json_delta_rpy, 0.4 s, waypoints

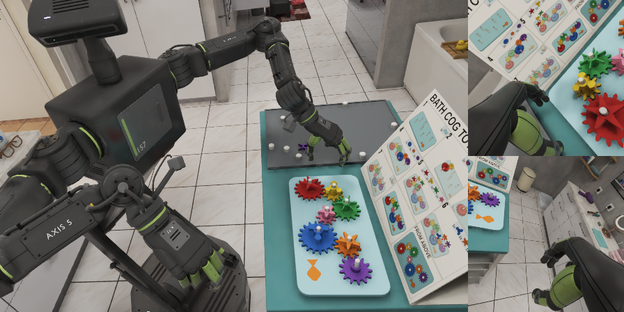R 411 -267 182, -1 0 -100, 99 -13 -1, 45, tips 15 17 124, 24 76 125, 7 77 125, -10 40 66, -22 39 59. L 505 243 68, 0 1 -100, -99 -14 0, 71, tips 15 -4 124, 24 -89 125, 6 -90 125, -10 -41 66, -21 -39 59. Base. Camera 685 -500 738, -43 64 -64, 88 46 -12

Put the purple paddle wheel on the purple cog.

{"right": {"position": {"x": -0.3, "y": 0.3, "z": -0.4}, "rotation": {"roll": -0.1, "pitch": 0.0, "yaw": 0.0}, "thumb": {"thumb_x": 0.1, "thumb_y": -0.5, "thumb_z": -0.6}, "index": {"index_x": 0.0, "index_y": 0.3, "index_z": 0.5}, "middle": {"middle_x": 0.0, "middle_y": 0.7, "middle_z": 0.0}, "ring": {"ring_x": -0.1, "ring_y": 0.0, "ring_z": -0.1}, "little": {"little_x": 0.2, "little_y": 0.0, "little_z": -0.1}}, "left": {"position": {"x": -87.1, "y": 97.6, "z": -22.2}, "rotation": {"roll": 0.1, "pitch": 0.3, "yaw": 11.2}, "thumb": {"thumb_x": 0.2, "thumb_y": -0.4, "thumb_z": 0.4}, "index": {"index_x": 0.0, "index_y": -0.1, "index_z": 0.0}, "middle": {"middle_x": -0.2, "middle_y": -0.7, "middle_z": -0.1}, "ring": {"ring_x": 0.0, "ring_y": -0.1, "ring_z": 0.2}, "little": {"little_x": 0.3, "little_y": 0.0, "little_z": 0.0}}, "base": {"forward": 0.0, "left": 0.1, "turn_left": 0.0}}
